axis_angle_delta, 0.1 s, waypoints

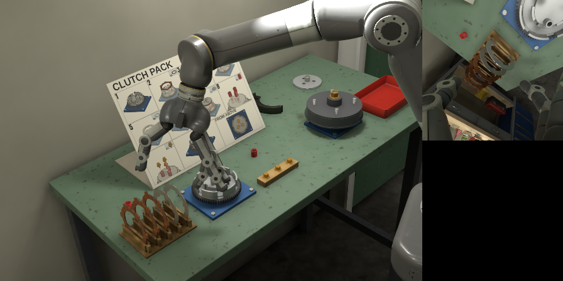R 653 226 155, 15 40 -91, -94 -24 -26, 112, tips 0 -72 177, 30 122 159, 0 64 179, -30 122 159. Base. Camera 56 1055 897, 42 -72 -55, -88 -46 -7

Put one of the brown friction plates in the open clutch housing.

position: 0.8 1.2 -0.4; rotation: 0.60 0.30 -0.74 10.1; gripper: 12.1; thumb: 0.0 -0.2 -0.1; index: 0.0 0.2 -0.2; middle: 0.0 0.8 -0.1; ring: 0.0 0.2 -0.2
base: 0.0 0.0 0.0
